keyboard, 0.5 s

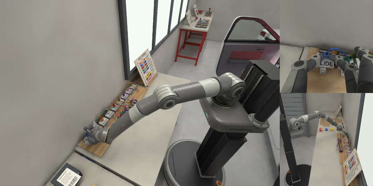R -371 876 554, -66 64 40, 39 -16 91, 11, tips 0 -19 175, 30 96 175, 0 16 177, -30 96 176. Base. Camera 951, 0 65 76, 100 1 0

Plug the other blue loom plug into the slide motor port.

> a1 f11 w1 x11 index 0 -1 1 ring 0 -1 1
